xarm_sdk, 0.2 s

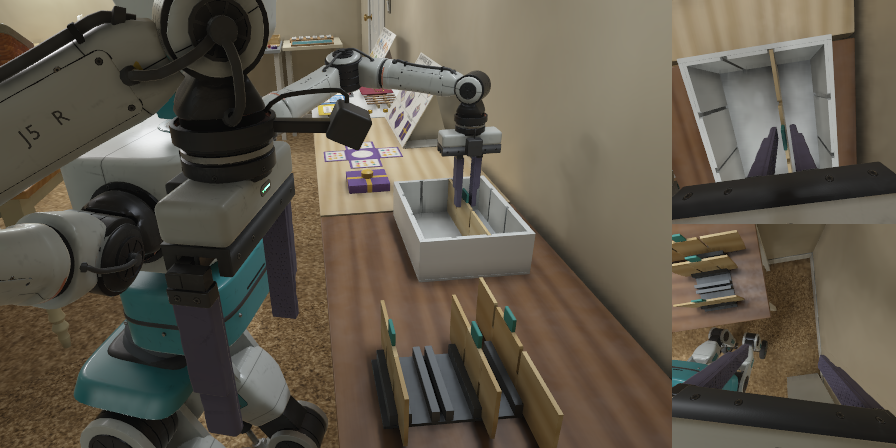R 307 -372 306, 0 0 -100, 0 -100 0, 128. L 480 436 96, 0 0 -100, 96 29 0, 22. Base. Camera 460 -678 592, -23 86 -45, 97 23 -5
right.set_servo_cartesian([306.6, -371.7, 306.4, -180.0, 0.0, 0.0])
right.set_gripper_position(850)
left.set_servo_cartesian([479.8, 435.9, 96.0, 180.0, 0.1, 107.0])
left.set_gripper_position(149)
base.move(0.0, 0.0, 0.0)

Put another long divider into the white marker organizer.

right.set_servo_cartesian([306.7, -371.6, 306.4, -180.0, 0.0, 0.0])
left.set_servo_cartesian([480.0, 435.9, 100.2, 180.0, 0.1, 107.0])
